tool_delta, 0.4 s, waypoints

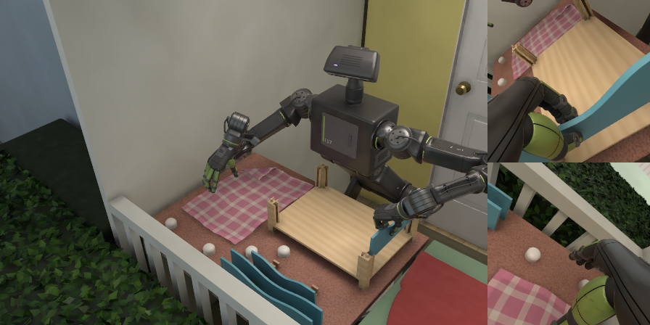R -137 1061 1385, 0 100 0, -72 0 -69, 96, tips 15 -12 123, 21 106 124, 4 106 125, -13 107 122, -28 104 102. L 398 1114 1153, 3 100 2, 68 0 -73, 4, tips 16 -32 124, 24 -51 125, 7 -51 125, -10 -43 56, -22 -41 51. Base. Camera 1281, -4 58 82, 100 6 0

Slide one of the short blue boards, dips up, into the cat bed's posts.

R500500500 L499500542500500501496t502486496i498506497m499506497r500500501l500500500 B500500500
